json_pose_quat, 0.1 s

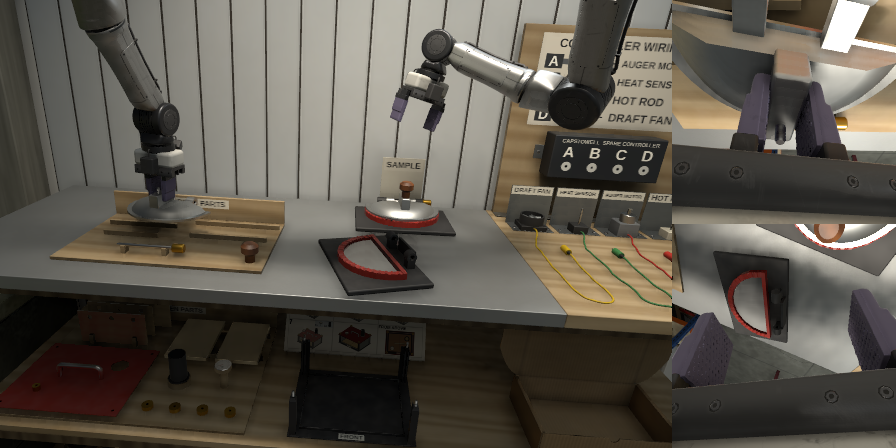R 375 -18 288, -5 26 -96, 43 -86 -26, 94. L 249 568 109, 0 2 -100, -23 -97 -2, 24. Base. Camera -750 158 433, 94 0 -35, 2 -100 5
{"right": {"position": [0.375, -0.018, 0.288], "rotation": [0.134, -0.966, -0.223, -0.006], "gripper": 0.094}, "left": {"position": [0.249, 0.568, 0.109], "rotation": [0.011, -0.993, 0.115, 0.002], "gripper": 0.024}, "base": [0.000, 0.000, 0.000]}

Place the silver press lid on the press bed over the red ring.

{"left": {"position": [0.232, 0.506, 0.114], "rotation": [0.014, -0.982, 0.190, -0.003], "gripper": 0.000}}
